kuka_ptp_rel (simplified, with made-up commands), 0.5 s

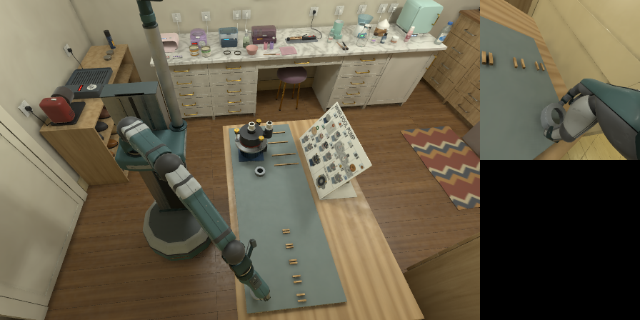R joints -36 73 43 27 0, 688 474 934, 0 0 -100, 81 59 0, 32, tips 15 14 124, 15 77 126, 6 44 64. Torso joints 720. Base. Camera 852 393 1921, -62 6 -78, 11 99 0

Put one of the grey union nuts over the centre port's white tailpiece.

PTP_REL {A1 -5.43, A2 -19.06, A3 30.23, A4 -11.01, A5 -0.04}
GRIP(17.0)
SET_middle({middle_x 0.1, middle_y 1.0, middle_z -1.5})
